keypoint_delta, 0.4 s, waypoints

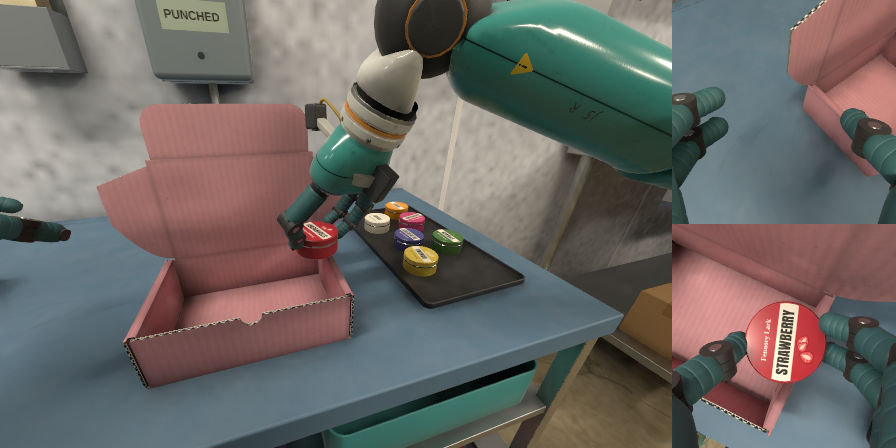R -24 150 299, -36 86 36, 71 0 71, 46, tips 0 -32 145, 12 31 146, -12 32 146. L -302 104 226, 33 57 75, 92 0 -40, 79, tips 0 49 145, 12 -48 147, -12 -48 147. Base. Head -17 25. Camera 263, 0 42 91, 100 0 0

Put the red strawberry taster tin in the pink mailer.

R378506469502499487467500479t500513497i500490498m500489498 L500500500t500500500i500500500m500500500 B500500500
